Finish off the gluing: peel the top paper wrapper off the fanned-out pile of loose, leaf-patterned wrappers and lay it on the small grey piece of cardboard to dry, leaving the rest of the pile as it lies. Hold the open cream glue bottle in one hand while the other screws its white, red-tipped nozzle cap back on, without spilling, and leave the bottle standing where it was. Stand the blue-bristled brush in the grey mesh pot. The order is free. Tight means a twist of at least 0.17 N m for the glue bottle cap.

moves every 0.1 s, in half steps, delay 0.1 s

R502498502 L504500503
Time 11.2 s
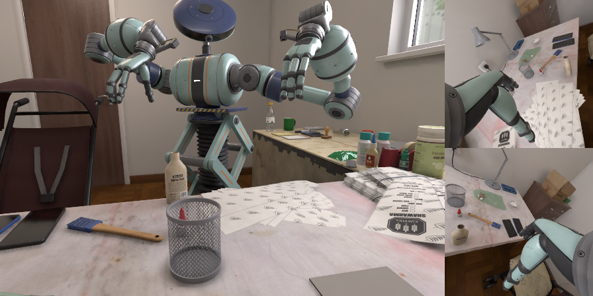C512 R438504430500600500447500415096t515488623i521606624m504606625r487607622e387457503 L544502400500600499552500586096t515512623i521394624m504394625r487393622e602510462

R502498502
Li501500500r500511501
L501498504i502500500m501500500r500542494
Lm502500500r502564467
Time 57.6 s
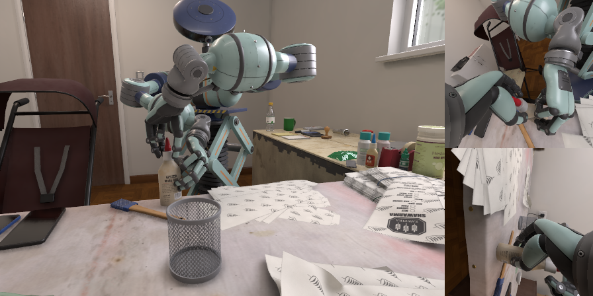C512 R471556396437556446562495422022t516528624i524564625m506565624r490543556e423498484 L468536395500600497587499451037t515479624i523427625m506427625r490460565e559480426

L499496504500420502500r500500501
L499496504500430502500
L501498504500436500500e501474504
L503498505500438500500
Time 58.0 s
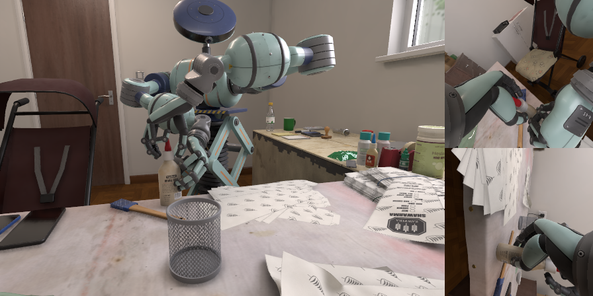C512 R471556396437556446562495422022t516528624i524564625m506565624r490543556e423498484 L467535395500600497600500506037t515479624i523427625m506427625r490460566e567474430

L501498504500440500500
L501498504502440500500e485492495
L499498504502438500500e478514487
L502500502500434500500e471536482
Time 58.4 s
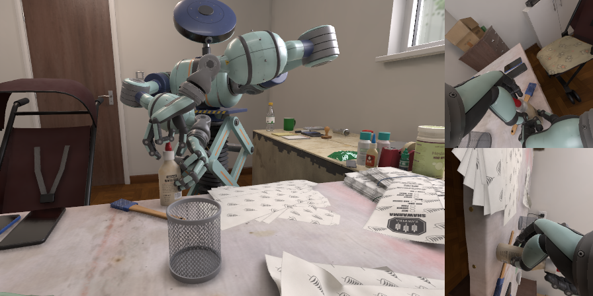C512 R471556396437556446562495422022t516528624i524564625m506565624r490543556e423498484 L467535396501600498587500549037t515479624i523427625m506427625r490460566e568472431

L500500502498428500500e464544478
Rt503528490i497485495m499489496 L499500504500422500500e450546475
L497500504500408500500e428536471
L498500502500398500500
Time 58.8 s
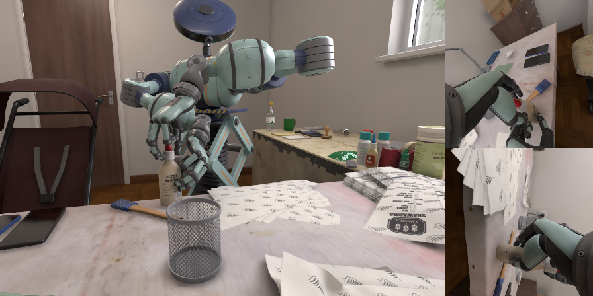C512 R471556396437556446562495422022t516528624i524564625m506565624r490543556e423498484 L467535396502600499548500588037t515479624i523427625m506427625r490460566e561480427

L498498502498394500500t500495500i500502500m500503500r500500499
L500498502498408498500t500501500i501500500m500501500r499500500e398498481
L501498504500450498500t500496500i500502500m500503500r500500499
L502498502500484498500t500501500i500501500m500499500r500500501
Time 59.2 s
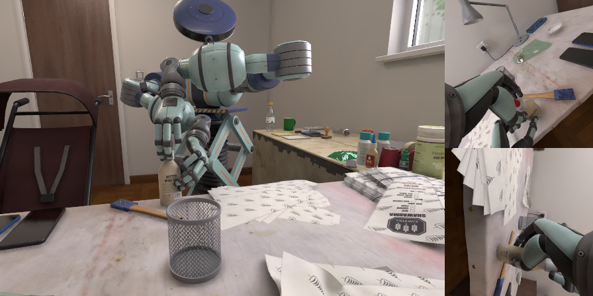C512 R471556396437556446562495422022t515528624i524564625m505566624r490543556e423499484 L467536396502600500481500598035t515478624i524428625m506429625r490460566e545480423

hold
hold
Li500499500
hold
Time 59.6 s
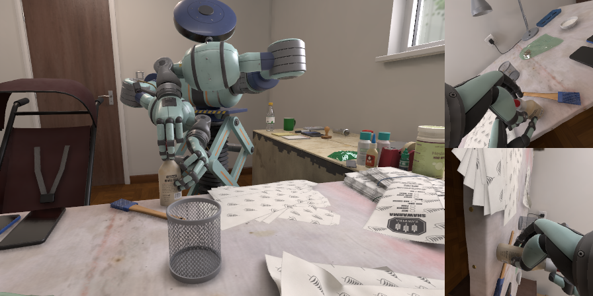C512 R471556396437556446562495422022t515528624i524564625m505566624r490543556e423498484 L467535396502600501479500598035t515478624i523429625m506428625r490460567e545479423

hold
hold
Lt500498500i500502500m500503500
Lt500495500i500506500m500506500
Lt500491500i500509500m500509500
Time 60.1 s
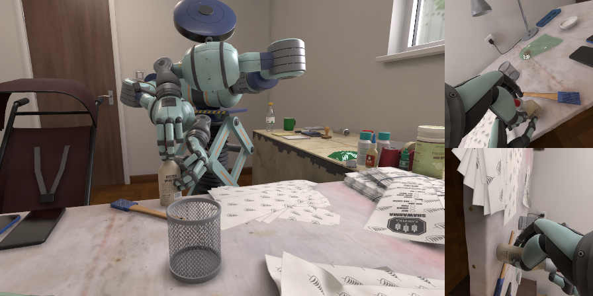C512 R471556396437556446562495422022t515528624i524564625m505566624r490543556e423498484 L467535395503600501479500598031t515476624i524430625m506430625r490460567e545479423

L504498503t500494500i500505500m500505500
Li500505500m500501500
Lt500497499i500502499m500503498r500500499
Lt501485496i499507498m500509497r500500497
Lt502480494i499509497m499511496
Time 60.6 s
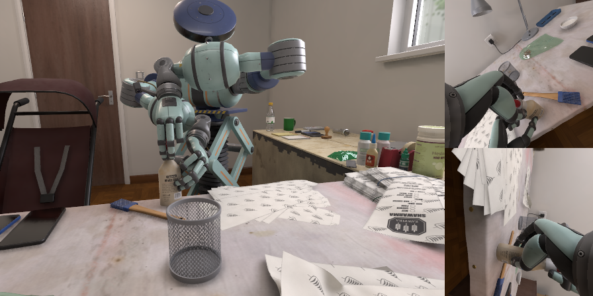C512 R471556396437556446562495422022t516528624i524564625m505565624r490543556e423498484 L467535396503600501479500598020t516470624i524436625m506435625r490460565e545479423

Lr500500497
L502498502500506500500t501481494i499510497m499511496r500500497
L502498502500538500500r500500497
L501500504502574502500r500500497
L503500505502590502500t501480493m500511496r500500497
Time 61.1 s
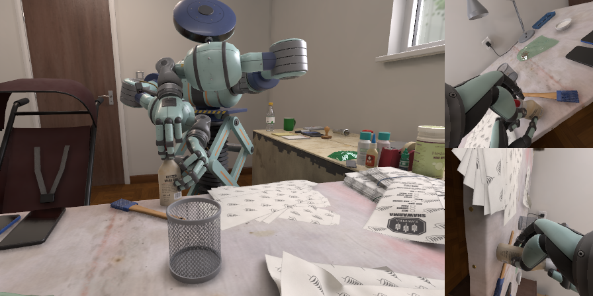C512 R471556396437556446562495422022t516528624i524564625m505566624r490543556e423498484 L467535395503600500498500600018t516470624i524438625m505436625r490460561e552480424

L505498503500594502500t501477491i498511497m500513495e562508517
L502498502500592502500t501474490i497512496m500514494r500499497
L502498502500590502500t501473489i497513495e538502514
L502498502500582502500m500515493
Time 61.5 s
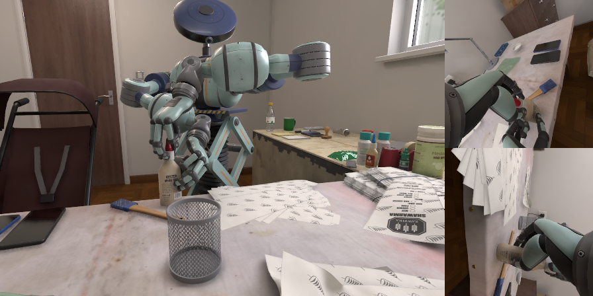C512 R471556396437556446562495422022t516528624i524564625m505566624r490543556e423498484 L467536396502600499561500579017t516469624i524437625m505436625r490459558e566481429

L504498501502574502500r500499499
L502498500502568500500t501475490m500515494
L502498500500566500500t500476491i498513496m500514495r500499499
L500498502500568502500t498480493i498511497m501511496r500499499
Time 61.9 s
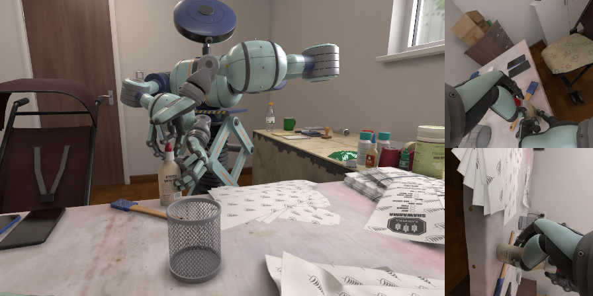C512 R471556396437556446562495422022t516528624i524564625m505566625r490543556e423498484 L468536395502600498593499536017t518469624i524437625m505437625r490458556e569482430

Rt502527490i498484494 L500498502500570502500
Re500508502 L502498502500574500500t495477491i498513496m500512495e449546479
L502500502500578500500t493474489i498515494m500513494
L501500504500586500500
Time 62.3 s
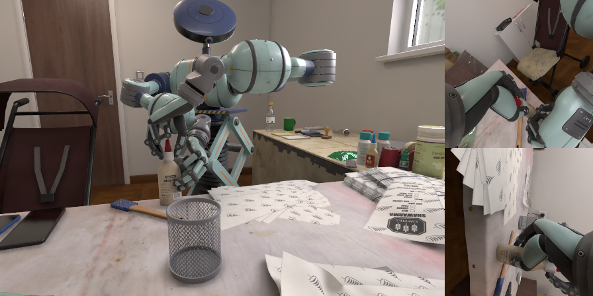C512 R471556396437556447562495422022t516528624i524565625m505566625r490543556e423498484 L468535395501600498600499492017t522469624i523436626m506438625r490457556e566487428

L501498504500588500500t490474489
R499498504500500500500 L501498504500466500500t488475490
R500498502t500525491i497482493m500487494
hold
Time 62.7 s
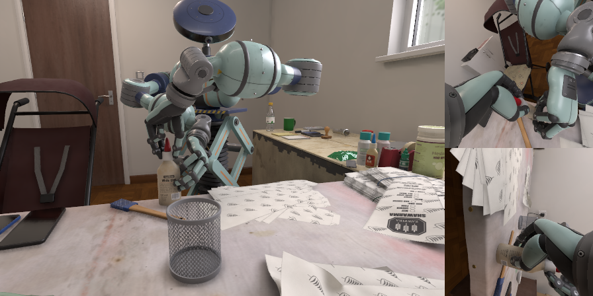C512 R471556396436556447561495421022t516529624i524565625m505567625r490543556e424499484 L467536395501600498594498465017t520468624i523437625m506437625r490457556e562490427

R502498502
Li499513496
L498500500500512500500t495472488i499515495m499517493
L502498502500530500500t495471487e460504488
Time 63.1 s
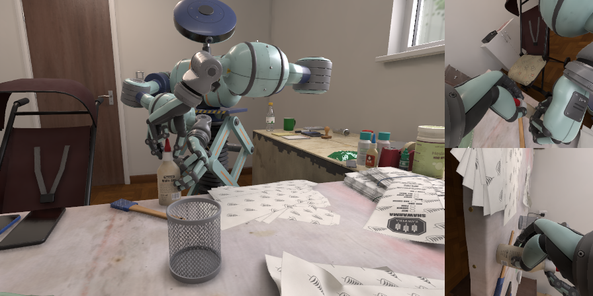C512 R471556396436556447561495421022t516529624i523565625m505566625r490543556e424499484 L467536395500600498597499476017t517468624i524437625m507436625r490457556e563490427

L504498503500542500500m499517492
L502498502500548500500
R496498501500500500500t501521492i499492498 L501500504500484500500
Rm500492497 Lt502472488i497511496m499520491
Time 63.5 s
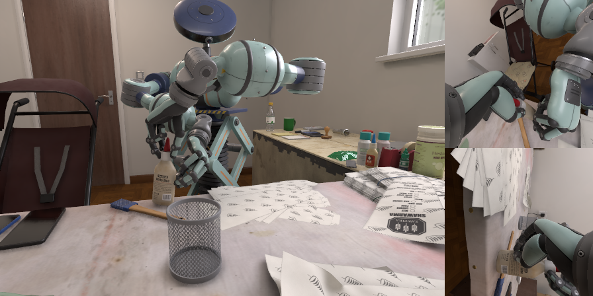C512 R471556396437556447562495421000t516544619i522553621m505561623r490543556e424499484 L467535395499600498588500452016t509468623i525441624m506433625r490457556e559490426

Lt507473489i497509497m499522491
R497498504i499494498
L502502498t509472488
hold
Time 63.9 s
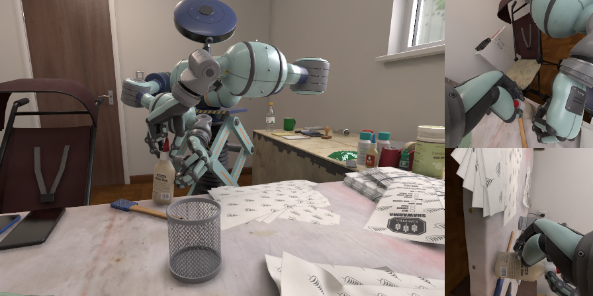C512 R471556396437556447562495421000t516547619i522555623m506559622r490543556e424499484 L467535396499600498594501465016t508468623i524441624m506433625r490457556e561490427

Rt501502499i500497499m500498499r500501498
Rt500494503i501501501m500502502 Lt509471488i498511496m499521491
Rt500486505i501505502m501506503
Rr500499502
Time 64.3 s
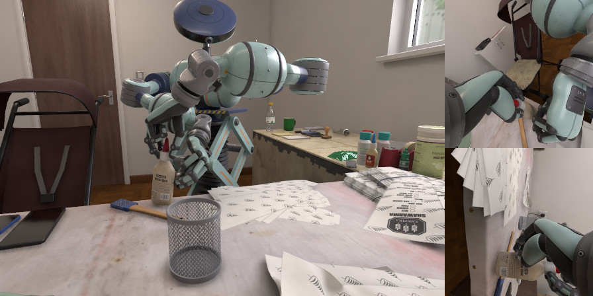C512 R471556396437556447562495421000t515544620i523556624m506561623r490544554e423498484 L467535396499600498594501465016t510468623i524440625m505434625r490457556e561490427

Rt500498501i500501500m500500499r500498504
Rt500500499i500499500m500499500r500498505
Rt500504499i500497499m500496499r500499504
Ri500498500m500496500r500499503
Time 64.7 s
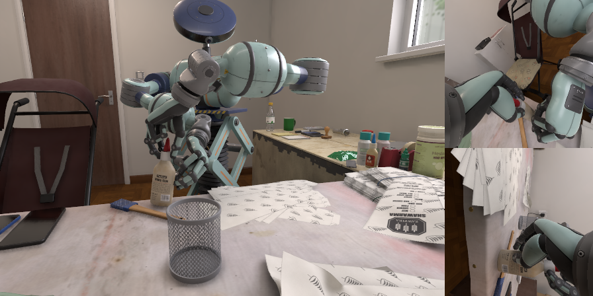C512 R471556396436556447562495421009t516537622i523558624m506564624r490542558e423498484 L467536395499600498594500466016t512468624i524440625m505434625r490457556e561490427

Rt500501500r500499503 Lt507470487i497512495m501519492
hold
hold
R498500502
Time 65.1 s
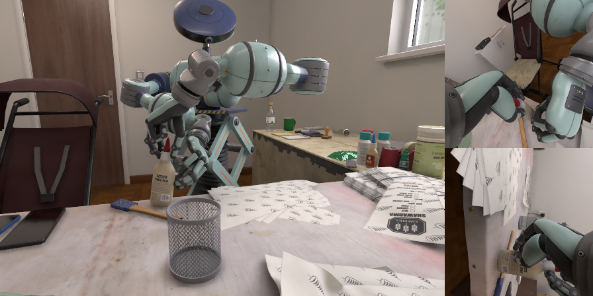C512 R471556396437556447562495421006t516539622i523556624m507563625r490541562e423498484 L467536395499600498594500466017t513469624i524440625m507434625r490457556e561490427

Rt500501500i500499500
hold
Lt507470487
Rm499497499
hold
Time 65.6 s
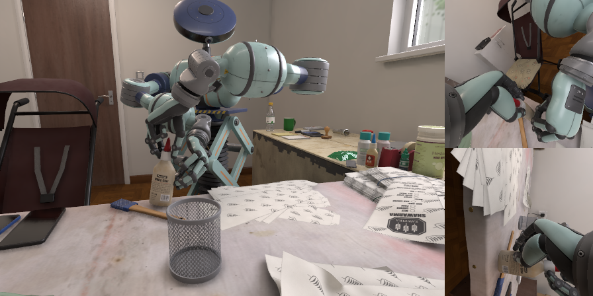C512 R471556396437556447562495421004t516540622i523556624m507562625r490541562e423499484 L467536395499600498594500466017t515469624i523439625m507435625r490457556e561490427

Ri500499500m500497499
Rt500502500m500496499
Rt500503500i500498500
Rt500504499i500498499m499495499r500500499
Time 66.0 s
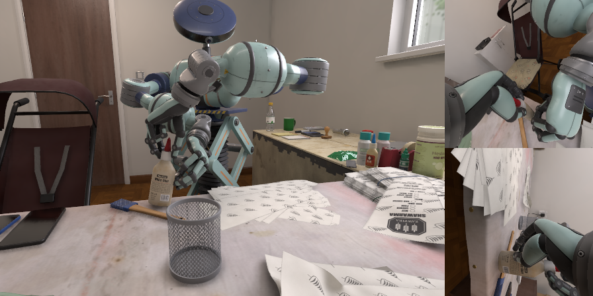C512 R471556396437556447562495421002t516541622i523555624m507562625r490541562e423499484 L467536395499600498594500466017t515469624i523439625m507435625r490457556e561490427

Rt500504498
Rt500504498i499498499m500495498r500501499
Rt501504498i499498499m500495498r500501499
Rt501505499i499497499m500494498
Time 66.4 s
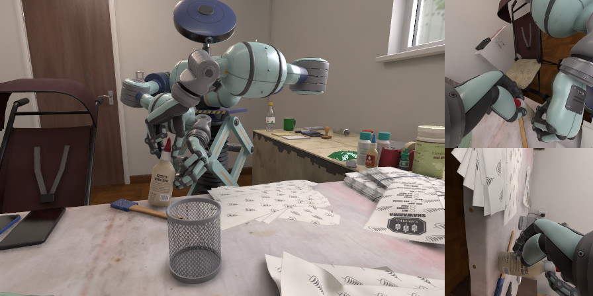C512 R471556396437556447562495421000t515544621i523554624m507560624r490541561e423499484 L467536395499600498594500466017t516469624i523439625m507435625r490457556e561490427

Rt501501500i500499500m499497499r500501497
Rt500493502i501502501m499500500
Rt500493502m500501500
Rt500499500i500499499m500497499r500499501
